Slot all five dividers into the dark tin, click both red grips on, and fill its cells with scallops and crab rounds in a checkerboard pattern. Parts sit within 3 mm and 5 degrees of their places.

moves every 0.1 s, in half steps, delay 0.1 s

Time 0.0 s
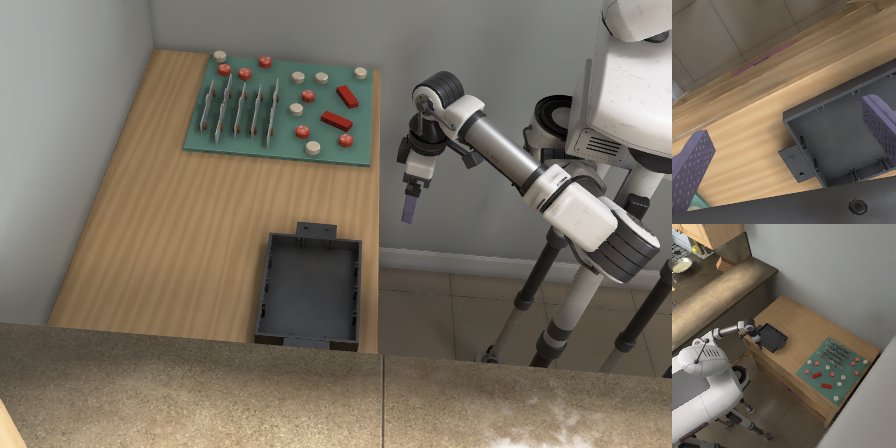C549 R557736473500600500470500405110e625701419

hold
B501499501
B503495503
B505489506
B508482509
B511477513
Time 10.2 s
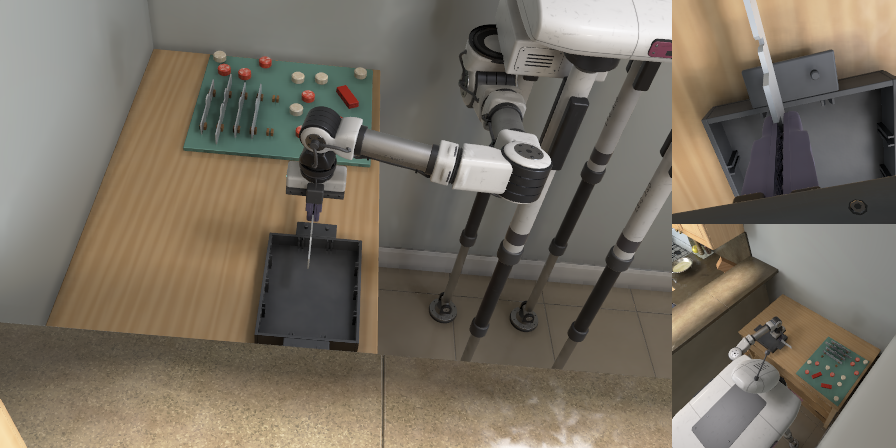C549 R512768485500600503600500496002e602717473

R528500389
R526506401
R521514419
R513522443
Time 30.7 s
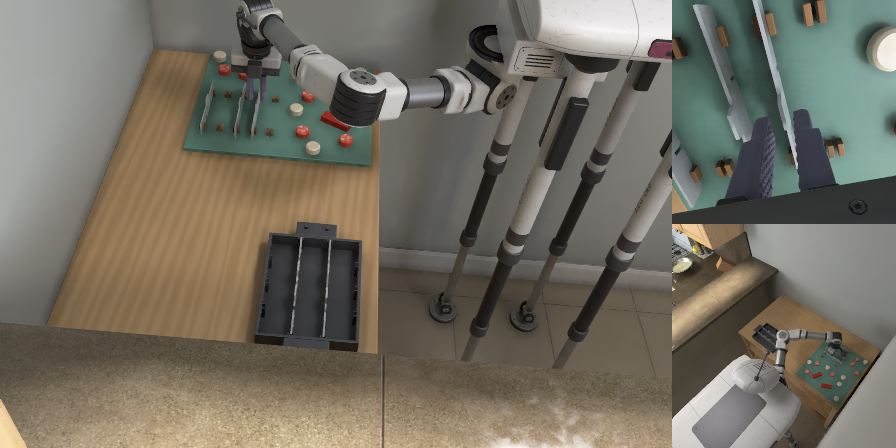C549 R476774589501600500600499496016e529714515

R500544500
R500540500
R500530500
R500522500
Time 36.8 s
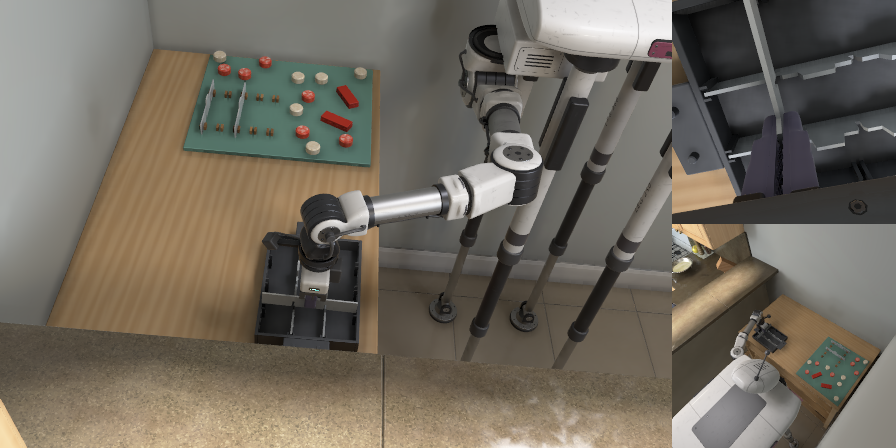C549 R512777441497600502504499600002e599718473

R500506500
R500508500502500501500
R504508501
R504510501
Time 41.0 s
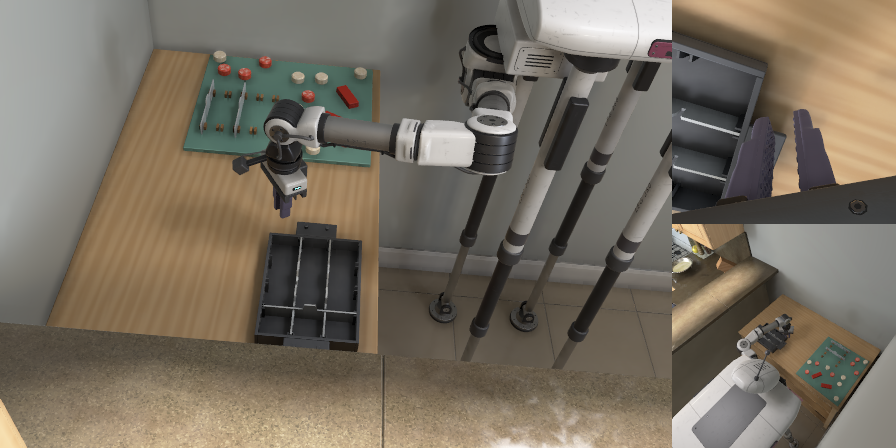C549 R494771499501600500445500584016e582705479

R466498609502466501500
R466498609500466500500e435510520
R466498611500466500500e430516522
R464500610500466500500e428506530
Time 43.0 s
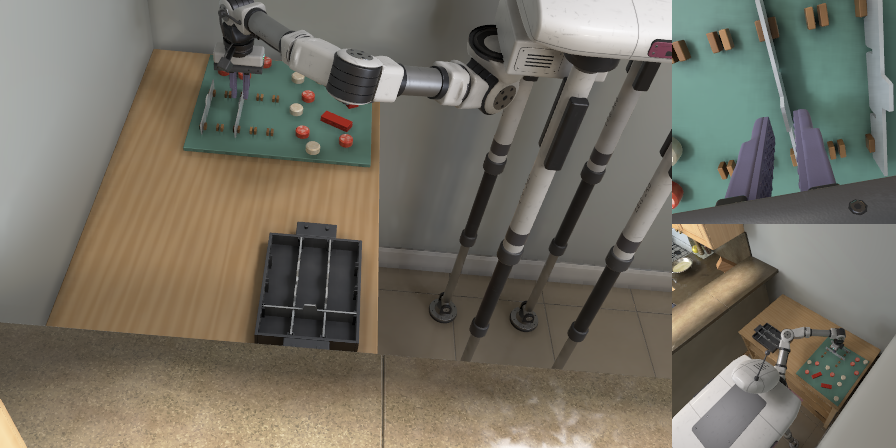C549 R466774589501600499400501504016e527707523

hold
R499516502
R499532504500502500500
R499542504
R499538502
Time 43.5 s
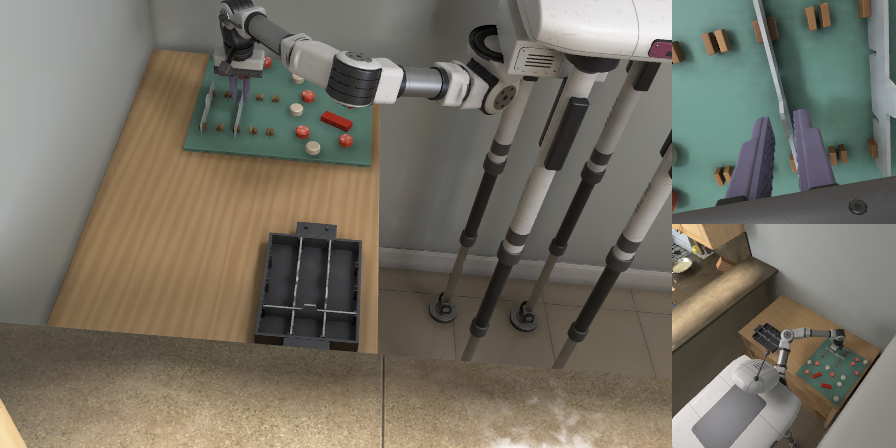C549 R466778589501600499400501505016e526709523

R502530501
R500522500
R500512500
hold
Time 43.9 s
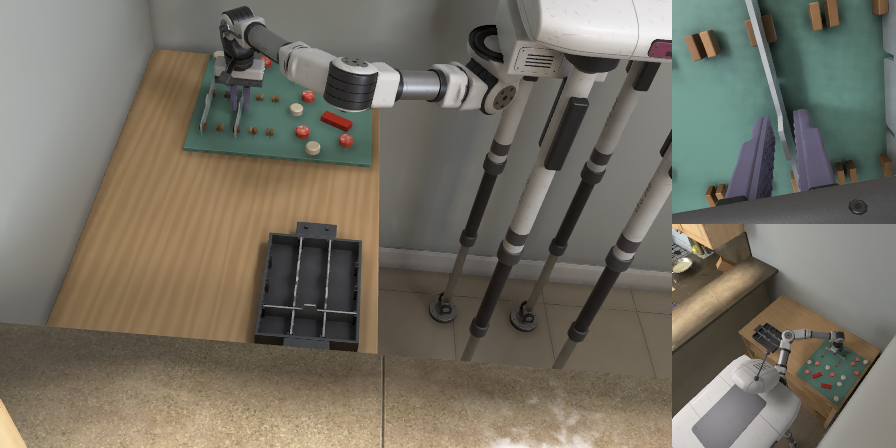C549 R466783589501600499400501505016e525711522

R500500500
R500498500500500500484
hold
R500500500
hold
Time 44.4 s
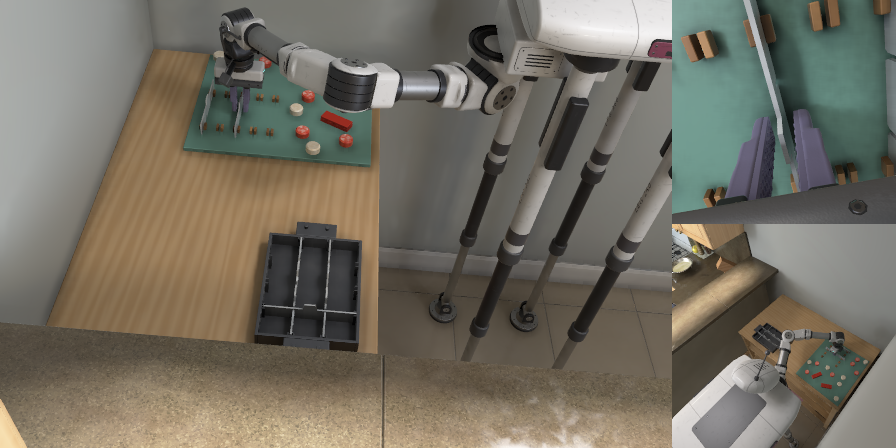C549 R466784589500600499400501505016e525712522

hold
hold
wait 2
R500492500
R500480500
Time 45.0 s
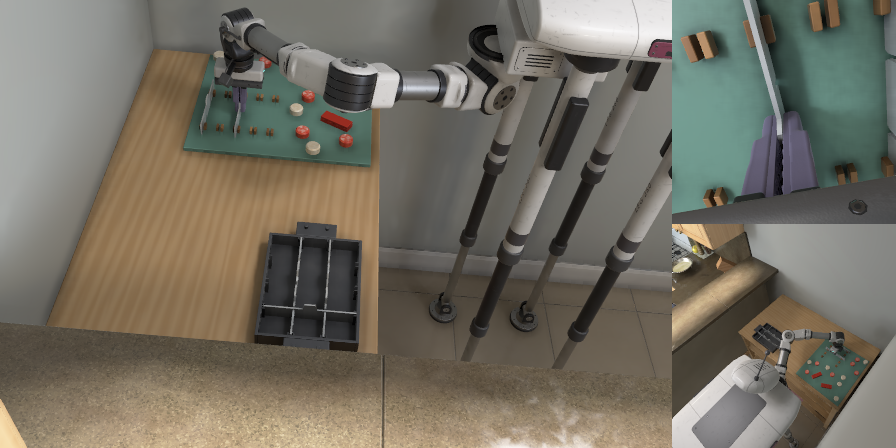C549 R466784589501600499400501505002e525712522

R500460500
R501446498
R504440487500504500500
R509446469500510500500
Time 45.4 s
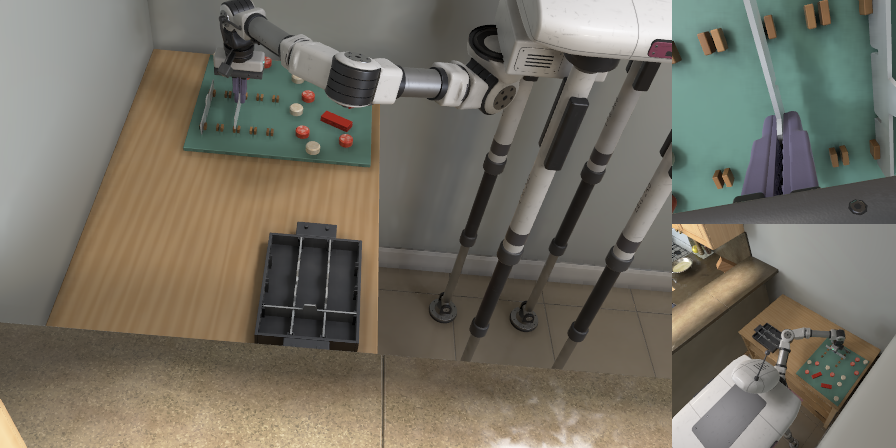C549 R466776589500600499400500505002e526708523

R520462443500520500500
R529478419500526500500e544496432
R535492402501532498500
R540498393501536498500
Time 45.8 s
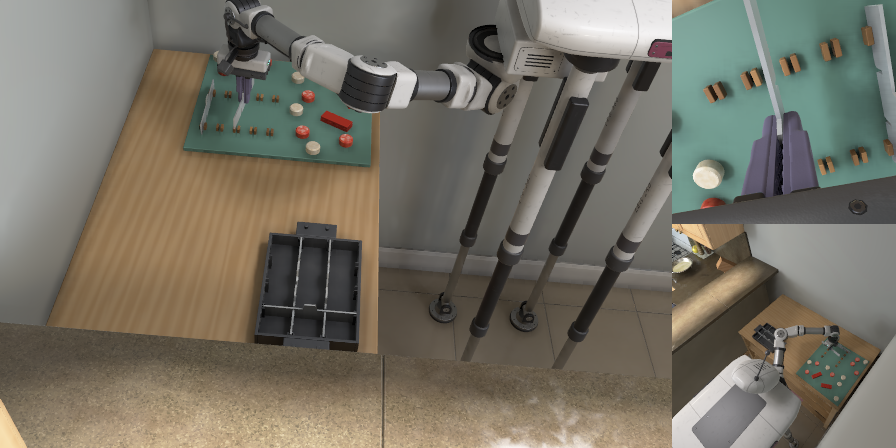C549 R470768577500600500402500519002e533704514

R540500391500538500500
R541500389499538502500
R539502388498536499500
R538502390498536499500
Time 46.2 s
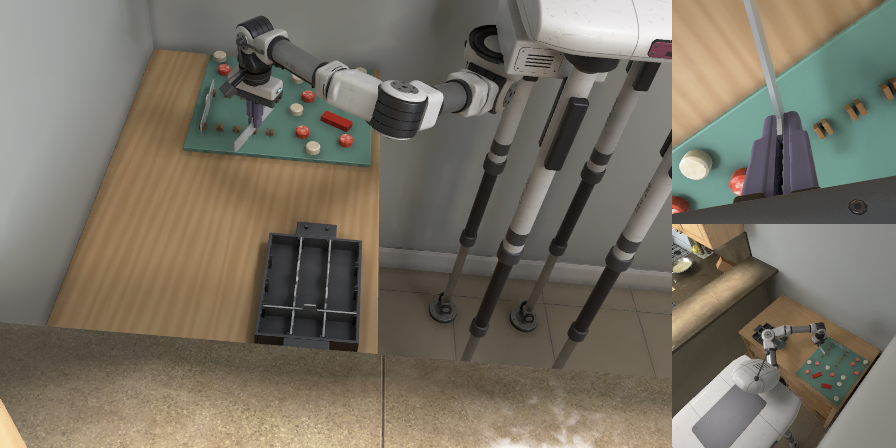C549 R478768554499600500410499544002e546706498

R538500390500538500500
R538500390499538502500
R539500388499536502500
R538500390498536499500
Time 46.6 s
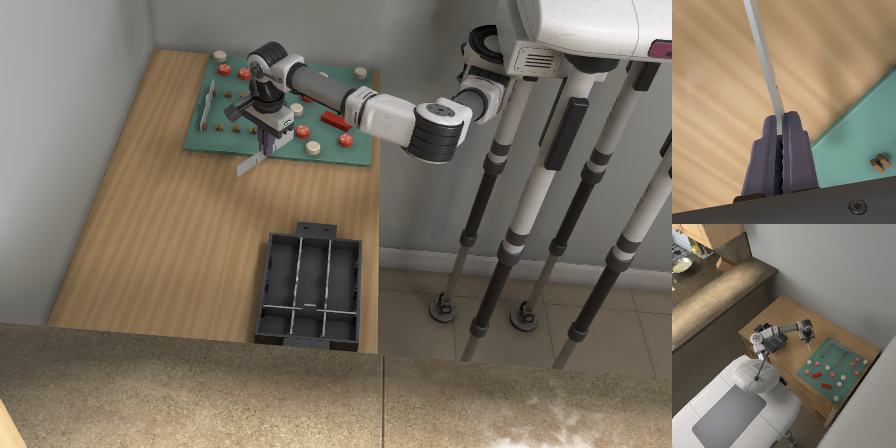C549 R486769532499600500425499566002e562708486

R539500388500538500500
R538500390500538500500
R539500388499538502500
R536500390497538501500
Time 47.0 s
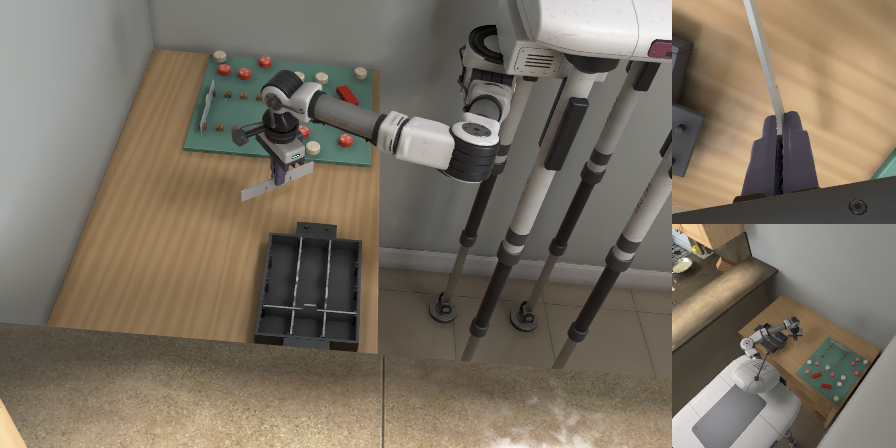C549 R493769510499600501444499583002e578711478

R537500388497538501500e565524480
R538500390497536501500
R539500388497536501500
R539500388498538499500
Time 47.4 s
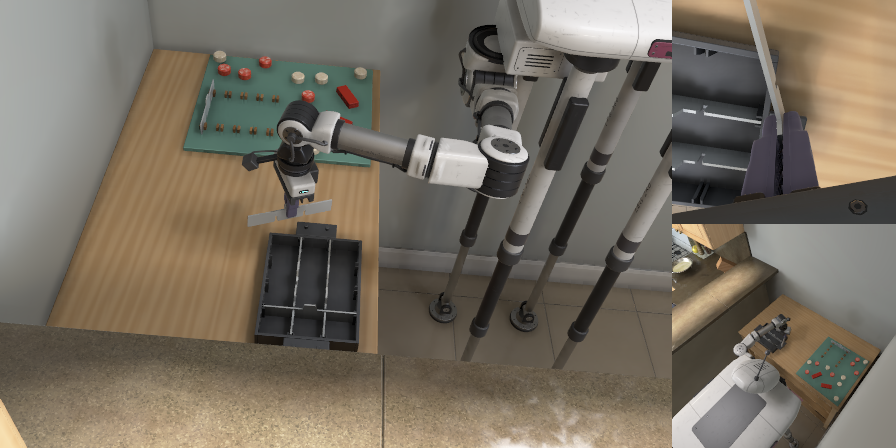C549 R501769487498600501467499594002e591715474

R537500388498538499500
R536502392497536501500
R532508403497532501500
R529516419497528501500
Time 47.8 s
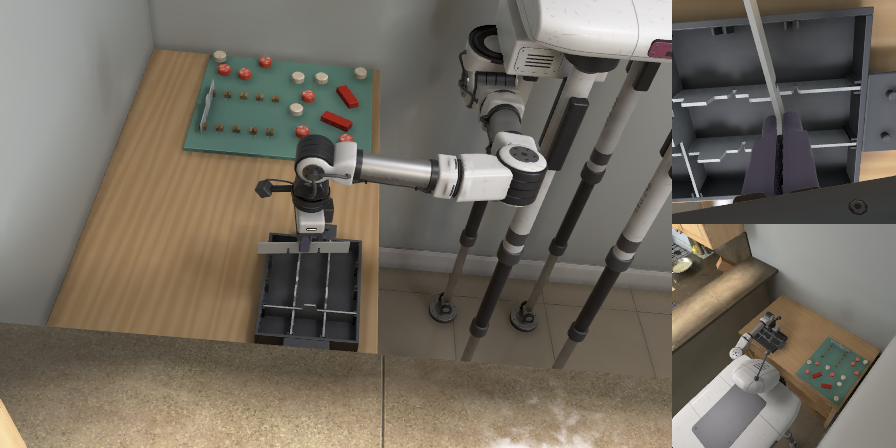C549 R509769465497600501492499600002e600718472

R519524445498520499500
R510528468500512500500
R504522489
R501516496
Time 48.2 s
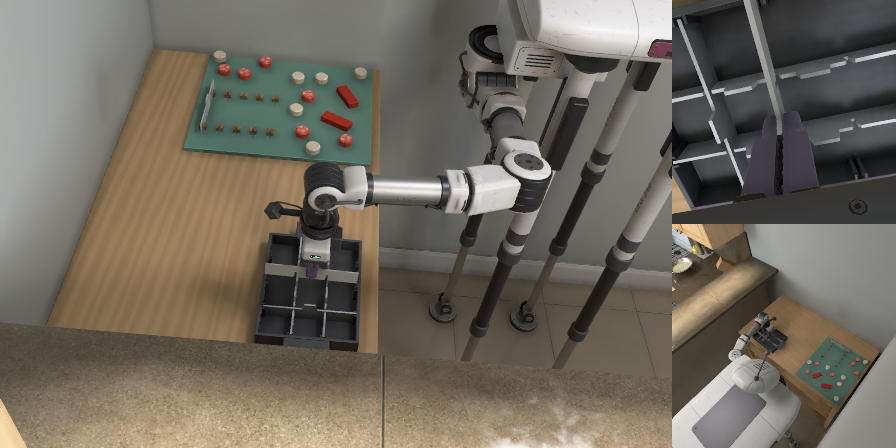C549 R512774455497600501504499600002e603721472

hold
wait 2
R500500500
R502502501499500502500
R501506503
